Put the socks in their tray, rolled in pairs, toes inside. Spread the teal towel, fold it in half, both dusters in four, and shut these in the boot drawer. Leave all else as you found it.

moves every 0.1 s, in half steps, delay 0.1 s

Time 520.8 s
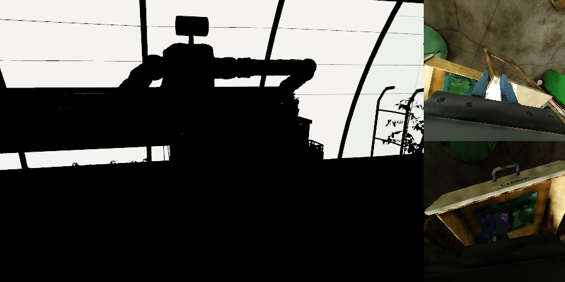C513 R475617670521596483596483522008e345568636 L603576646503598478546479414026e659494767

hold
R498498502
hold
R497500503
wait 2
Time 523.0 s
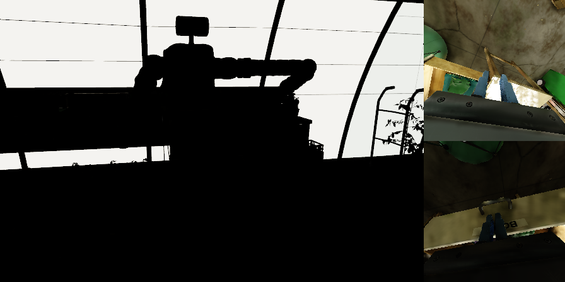C513 R490637689506596474598499522006e378590640 L603576646503597478546479414026e659494767

R501504494496500499500
R500498490
R501496488498500500500e505488489
R500496492
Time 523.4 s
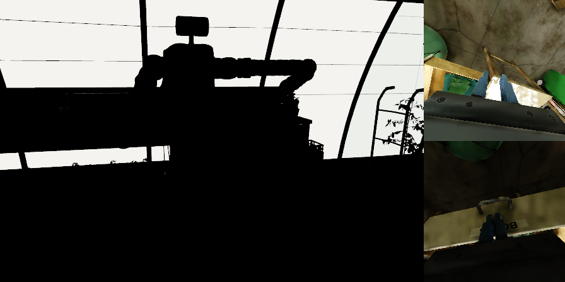C513 R491638687506596472598500522006e379590640 L603576646503597478546479414026e659494767

hold
R498498500
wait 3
R503498486496500499500
R505498468494500499500
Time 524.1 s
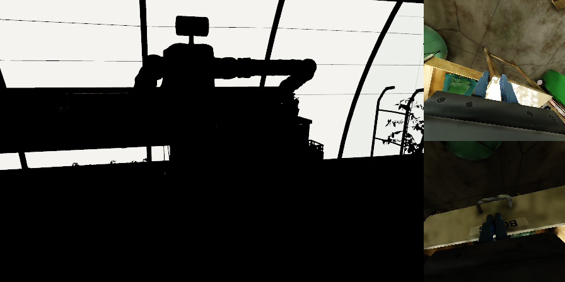C513 R491638686506596471598500522007e379589639 L603576646504597478546479414026e659494767

R508498455492500498500
R509498451490500498500e503480480
R510498447490500498500e503478478
R511498443490500498500e501478478
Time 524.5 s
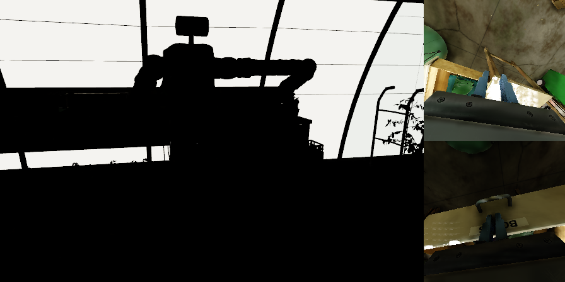C513 R492638679507594468598500522007e378586637 L603576646504597478546479414026e659494767

R513498435490500498500e501476480
R514498431490500498500e501474480
R515498425490500498500e501472478
R515498425492500498500e501474478
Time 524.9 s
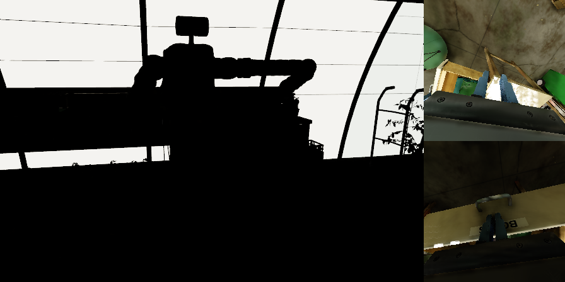C513 R495638667508592462598500522007e378582633 L603576646504597478546479414026e659494767

R516498420490500498500e501474478
R517498418490500498500e503472480
R517498418490500498500e503474480
R517498416490500498500e504474481
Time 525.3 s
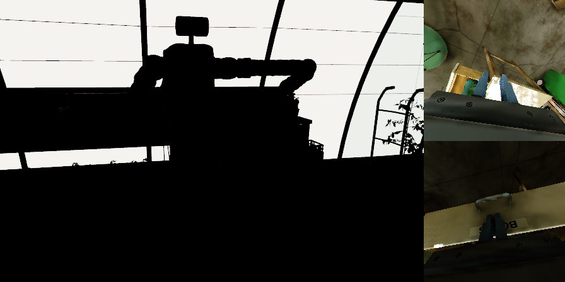C513 R499638651509590458598501522007e377577629 L603576646504597478546479414026e659494767

R517498416490500498500e504476481
R516498420490500498500e506478483
R516496422491500496500e506478483
R515496424490500498500
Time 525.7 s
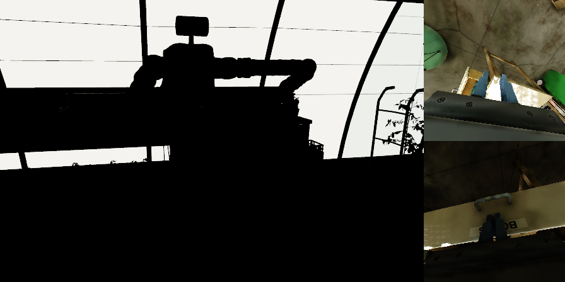C513 R502639635510588453598501522007e378572625 L603576646504597478546479414026e659494767

R514496429490500498500
R513496433490500498500
R511496441492500498500e509486488
R508494446492500498500e511484488
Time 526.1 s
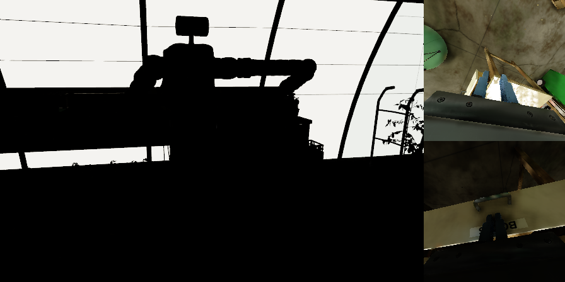C513 R506639619511585448598501522006e379568623 L603576646503597478546479414026e659494767

R508494455492500498500e510488490
R507496459e510492492
R507496463e510494494
R506496466496500499500e510494494
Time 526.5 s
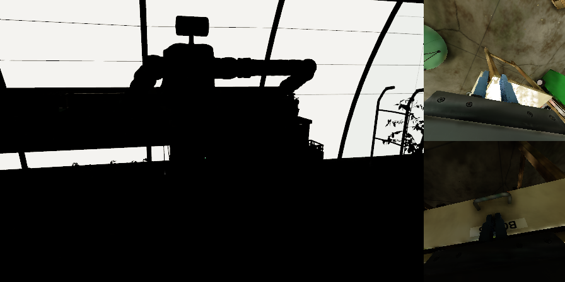C513 R508639611512583445598501522007e380566621 L603576646504597478546479414026e659494767

R505496470e510494494
R504496474496500499500e510496494
R503496476e509496496
R503496480e509496496
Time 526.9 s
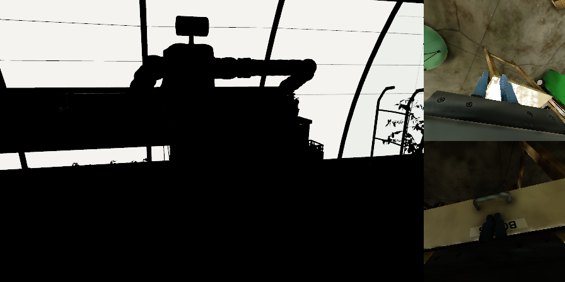C513 R509639606512582445598501522006e380565620 L603576646504597478546479414026e659494767

R502496484
R501496486
R501496488
R500496490
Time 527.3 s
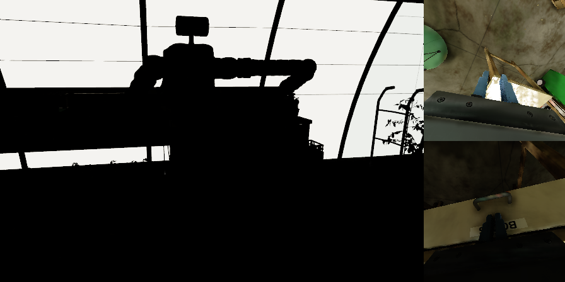C513 R509639603512582444598501522006e381565620 L603576646503597478546479414026e659494767

R500496492
hold
hold
hold
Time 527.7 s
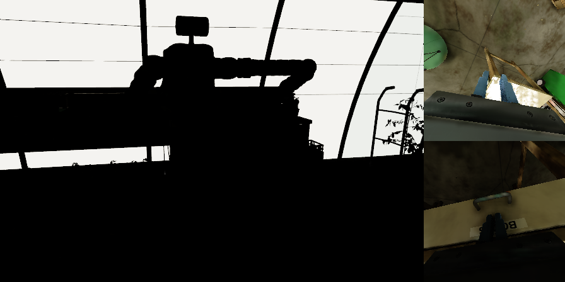C513 R510639602512582445598501522006e381565620 L603576646503597478546479414026e659494767

R499496496
R499496494
R500496492
R500496492
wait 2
R497490505498500500503 L498498502500500500503
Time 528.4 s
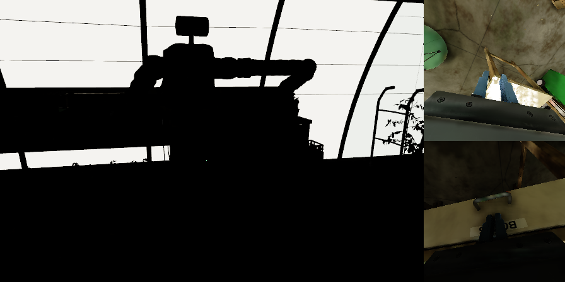C513 R510639602512583445598501522006e381564620 L603576646504597478546479414026e659494767

R494484519500500500505 L498496502500500500506
R490482535e498498500
R489478539502500500506e498496498 L497496503500500500504
R488474536502500500500e498496498 L497496503
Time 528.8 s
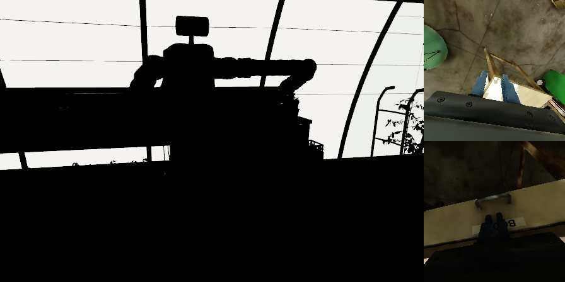C513 R509636606512583445598501522014e380564620 L603576646503598478546479414035e659494767

R486470536504500501514 L498496502500500500508
R476464533508500502500
R464460531510500502514 L498496502500500498509
R447454527512500503500e457476498
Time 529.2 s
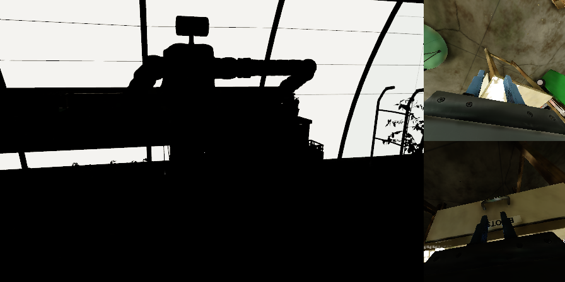C513 R505629613511585449598501522038e375562620 L603576646503598478546479414052e659494767

R429446525514500503514e439466498 L496496501500500500509
R417440522514500503500e426458502
R410444518512500503514e418458508 L498498502500500500509
R407444514512502503500e415454513
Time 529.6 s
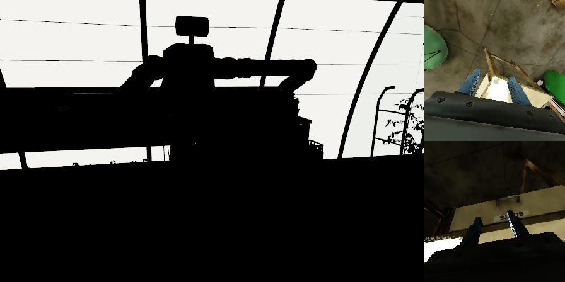C513 R490618618510590457597500522066e359554621 L603576646503598478546479414070e659494767

R409448512514502503506e416454516 L499498504500500500506
R412450509514500503500e417454520
R412454507512500503506e418454524 L498496502500500500506
R411456504512500503500e420450529
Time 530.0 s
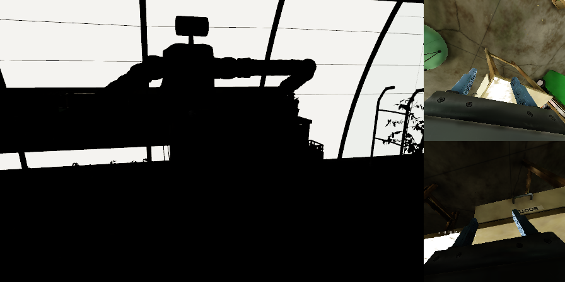C513 R471608620508593465598500522082e340544626 L603576646503598478546479413082e659494767

R407458503512500503506e416450536 L498496502500500500506
R405460503512500503500e414450542
R402458500512500503506e413446548 L498498502500500500506
R400462498512500503500e414444554
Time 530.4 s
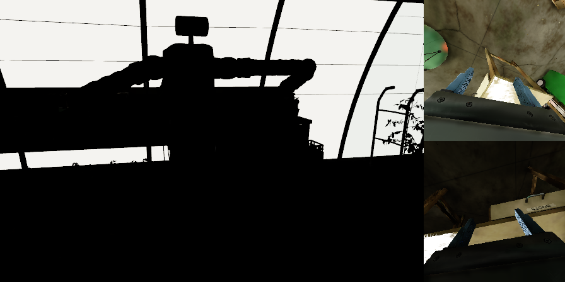C513 R451599621506596473598500522094e320532635 L603576646503598479546479413094e659494767

R400464498510500502506 L498496502500500498506
R395464492510500502500
R401468492512500503500 L498498502500500500500
R435480495 L500498502
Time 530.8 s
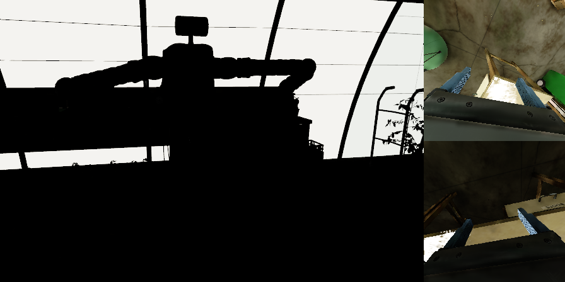C513 R433593620505598479597500522100e306524646 L603576646504598479546479413100e659494767

R476492499
hold
R500498500
hold
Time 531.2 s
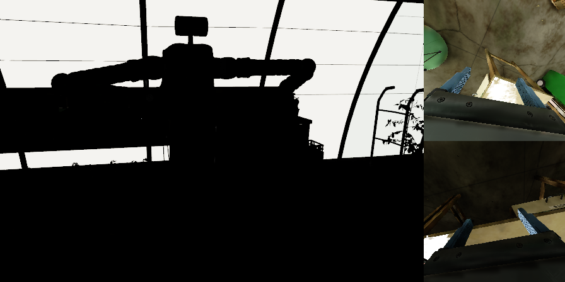C513 R425590619504598483598500522100e300520652 L603576646504598479546479413100e659494767

hold
L495494503
L495494503
L497496503
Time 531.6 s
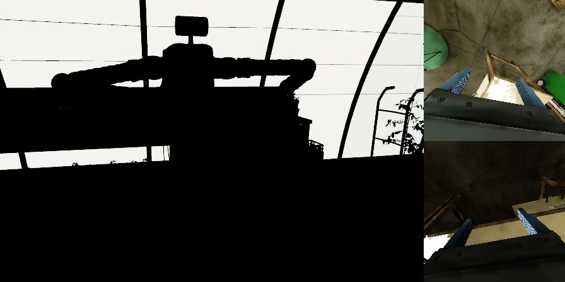C513 R425590619504598483598500522100e300520653 L603576646504598479546479413100e659494767

hold
hold
hold
L498496502
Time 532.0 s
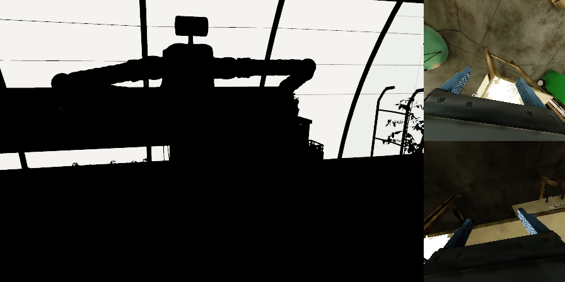C513 R425590619504598483598500522100e300520652 L603576647504598479546479413100e659494767

hold
hold
hold
hold
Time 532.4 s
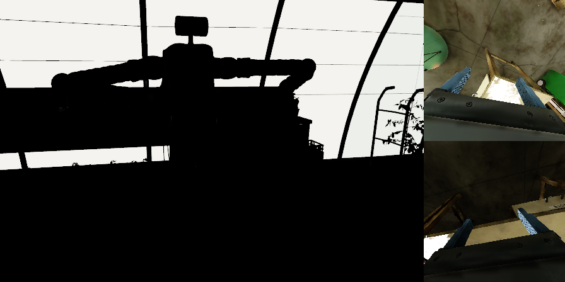C513 R425590619504598483598500522100e300520652 L603576647504598479546479413100e659494767

hold
hold
hold
hold
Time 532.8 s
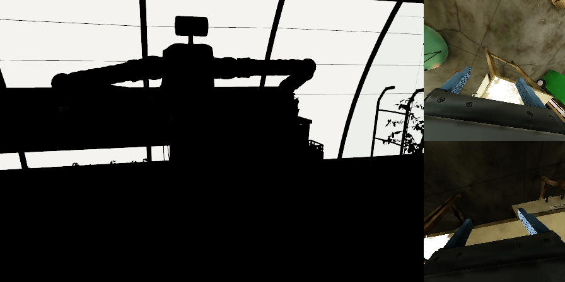C513 R425590619504598483598500522100e300520652 L603576647504598479546479413100e659494767

done
